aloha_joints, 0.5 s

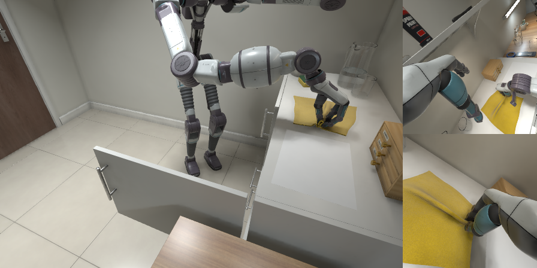R joints 76 7 -57 75 39 -66 13, 821 184 885, 0 1 -100, 77 64 1, 0, tips 22 44 154, 31 63 155, 6 62 153. L joints 102 54 -44 121 58 -105 56, 667 263 1326, 17 2 -99, -98 -14 -17, 119, tips 22 14 152, 30 -130 154, 6 -130 154. Torso joints 487. Camera 1300 -513 1333, -76 30 -58, 38 93 -2
[1.775, 0.945, -0.769, 2.116, 1.016, -1.836, 0.981, 1.00, 0.022, 0.014, 0.152, 0.030, -0.130, 0.154, 0.006, -0.130, 0.154, 1.333, 0.114, -0.987, 1.305, 0.681, -1.160, 0.234, 0.00, 0.022, 0.044, 0.154, 0.031, 0.063, 0.155, 0.006, 0.062, 0.153, 0.487]

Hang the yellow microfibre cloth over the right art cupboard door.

[1.775, 0.945, -0.769, 2.116, 1.015, -1.836, 0.980, 1.00, 0.022, 0.014, 0.152, 0.030, -0.130, 0.154, 0.006, -0.130, 0.154, 1.393, 0.134, -0.941, 1.398, 0.721, -1.285, 0.257, 0.00, 0.025, 0.082, 0.137, 0.028, 0.038, 0.143, 0.007, 0.052, 0.148, 0.487]
